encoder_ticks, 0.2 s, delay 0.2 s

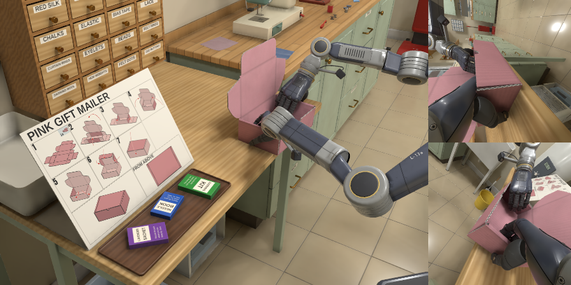R joints 16 68 -52 40 80 -74 -76, 654 -96 823, 17 -2 -99, 10 100 0, 30, tips 15 26 125, 21 72 126, 4 70 126, -12 68 122, -28 70 109. L joints 30 59 -66 60 87 -47 -103, 682 102 819, 69 -7 -72, 9 100 -1, 25, tips 15 -25 125, 20 -64 125, 4 -66 125, -12 -62 121, -28 -63 109. Torso joints 497. Base. Camera 171 1157 1554, 45 -71 -54, -84 -54 0
2226,2820,1453,2502,2957,1208,1180,30,15,26,125,21,72,126,4,70,126,-12,68,122,-28,70,109,2394,2714,1301,2725,3038,1509,877,25,15,-25,125,20,-64,125,4,-66,125,-12,-62,121,-28,-63,109,497,0,0,2048

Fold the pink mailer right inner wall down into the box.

2230,2824,1456,2497,2958,1202,1173,0,18,60,111,20,52,120,4,59,122,-12,61,120,-27,67,109,2394,2691,1303,2716,3042,1528,833,24,15,-27,124,21,-66,125,4,-66,125,-12,-62,121,-27,-64,109,496,0,0,2048
